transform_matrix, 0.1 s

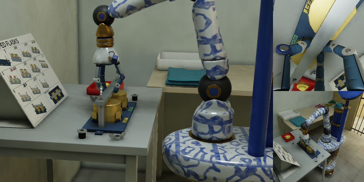R 429 -15 102, -5 1 -100, 100 -4 -5, 26, tips 0 -28 147, 12 13 143, -12 13 143. Base. Camera 222 1305 420, 8 -97 -24, -100 -8 2
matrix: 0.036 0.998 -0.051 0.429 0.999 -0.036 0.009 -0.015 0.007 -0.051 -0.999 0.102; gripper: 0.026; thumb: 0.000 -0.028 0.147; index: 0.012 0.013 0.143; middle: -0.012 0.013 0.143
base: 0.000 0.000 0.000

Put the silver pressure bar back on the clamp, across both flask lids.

matrix: 0.036 0.998 -0.050 0.429 0.999 -0.036 0.009 -0.015 0.008 -0.050 -0.999 0.102; gripper: 0.047; thumb: 0.000 -0.034 0.147; index: 0.028 0.019 0.146; middle: -0.028 0.019 0.146
